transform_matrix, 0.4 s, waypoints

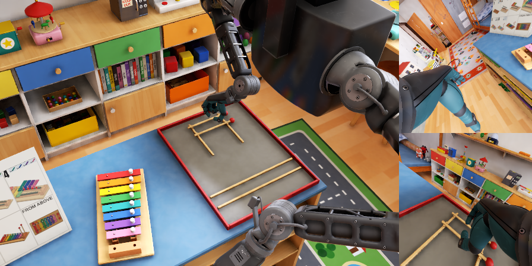R 77 -322 75, 24 8 -97, 28 -96 -1, 9, tips 18 30 107, 18 64 108, 6 43 74, -10 40 67. L 429 319 239, 0 0 -100, -100 0 0, 96, tips 15 12 123, 21 -106 124, 4 -106 125, -13 -107 122. Camera 716 664 1171, -36 -61 -71, -86 50 1
right matrix: 0.931 0.278 0.237 0.077 0.266 -0.961 0.079 -0.322 0.249 -0.010 -0.968 0.075; gripper: 0.009; thumb: 0.018 0.030 0.107; index: 0.018 0.064 0.108; middle: 0.006 0.043 0.074; ring: -0.010 0.040 0.067
left matrix: 0.001 -1.000 -0.001 0.429 -1.000 -0.001 0.001 0.319 -0.001 0.001 -1.000 0.239; gripper: 0.096; thumb: 0.015 0.012 0.123; index: 0.021 -0.106 0.124; middle: 0.004 -0.106 0.125; ring: -0.013 -0.107 0.122

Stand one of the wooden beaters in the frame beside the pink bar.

right matrix: 0.956 0.007 0.295 0.040 0.044 -0.992 -0.118 -0.327 0.291 0.125 -0.948 0.061
left matrix: 0.000 -1.000 -0.001 0.429 -1.000 0.000 0.001 0.319 -0.001 0.001 -1.000 0.239
